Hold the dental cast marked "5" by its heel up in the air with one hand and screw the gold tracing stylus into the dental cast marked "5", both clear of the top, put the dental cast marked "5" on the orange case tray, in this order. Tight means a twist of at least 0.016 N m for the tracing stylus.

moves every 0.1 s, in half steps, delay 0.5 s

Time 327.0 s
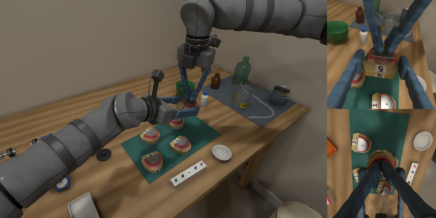C538 R522577370500600501579500439002e604518361 L520583368568539562568500426066e435552254

R498500500500568500500
R498500500500538500500
hold
hold
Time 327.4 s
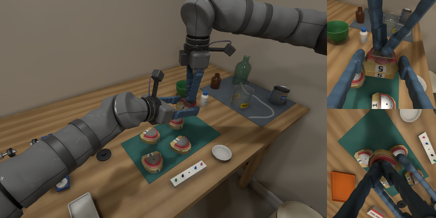C538 R522577369500600501506501400002e604524361 L520583368568539562568500426066e435552254

hold
hold
R498500500500498502510
R498500500500498502506
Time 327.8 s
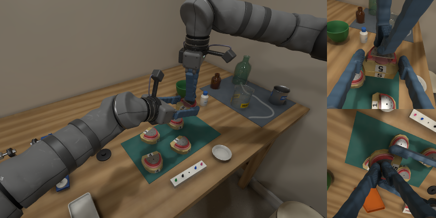C538 R522577369501600501463501407002e603526361 L520583368568539562568500426066e435552254

hold
R500500500500498500500
R500500500500494500500
R500500500500474500500
R500500500500446500500
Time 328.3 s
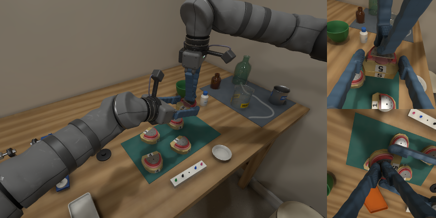C538 R522577369501600501458501409002e603527361 L520583368568539562568500426066e435552254

R500500500500412500500
R500500500500386498500
R500500500500370498500e505472503
R500500500500364498500
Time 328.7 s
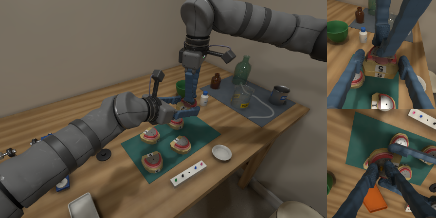C538 R522577369500600501459501409012e603527361 L520583368568539562567500426066e435552254

R500500500500362500500
R500500500500360500500
R502500500500360500500
R502498500500360500500
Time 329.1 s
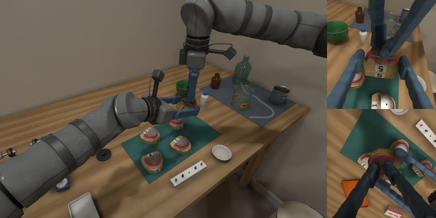C538 R522578369500600501497501400012e604524361 L520583368568539562567500426066e435552254

R500498500500360498500
R500498500500360498500
R500500500500358498500
R500500500500358500500e502480500
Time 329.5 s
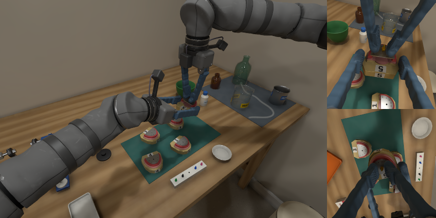C538 R521578369500600501566501425012e604519361 L520583368568539562567500426066e435552254

R500500500498360500500
R500500500498360500500
R500500502500360500500
R500500500500358500500
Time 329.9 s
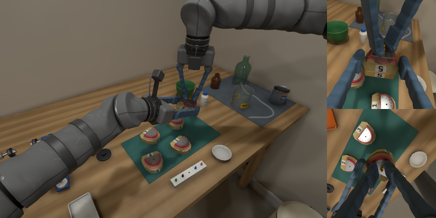C538 R522577369500600501600500491012e605513361 L520583368568539562567500426066e435552254

R500500500500358500500
R500500500500362500500
R500500500500376500500
R500498500500398500500
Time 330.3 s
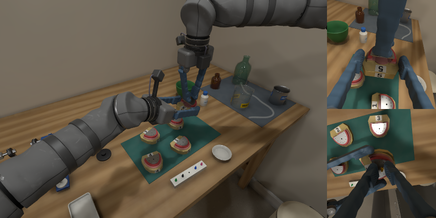C538 R522577369500600500578500563012e605510361 L520583368568539562567500426066e435552254

R500500500500432500500
hold
hold
hold
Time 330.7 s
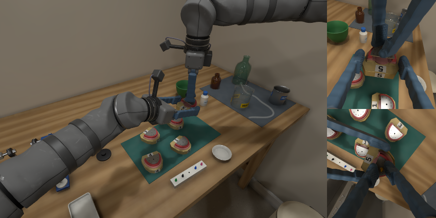C538 R522578369500600500512500599012e605506360 L520583368568539562567500426066e435552254

hold
hold
R500500500500500500488
hold
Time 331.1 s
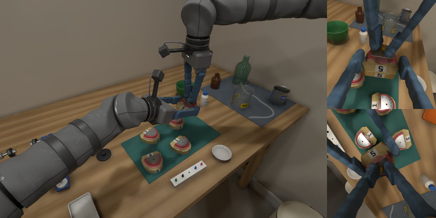C538 R522578369500600501467499594012e604504360 L520583368568539562567500426066e435552254

hold
hold
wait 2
R500498500500504500500
R500498500500526500500
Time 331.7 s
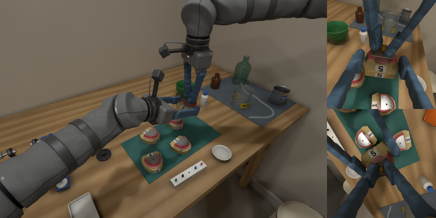C538 R522578370500600500465499594012e604504360 L520583368568539562567500426066e435552254

R500500500500552500500
R500500500500586500500e500518502
R500500500500612500500e501522504
R500500500500630500500e501524504
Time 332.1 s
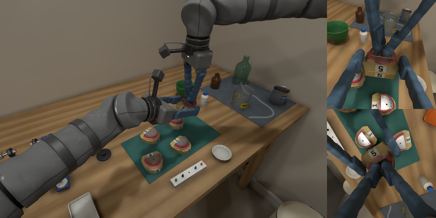C538 R522578369500600500465499594002e604504360 L520583368568539562567500426066e435552254

R500500500500636500500e501524504
R500500500500640500500
R500500500500640500500
R500500500500640502500
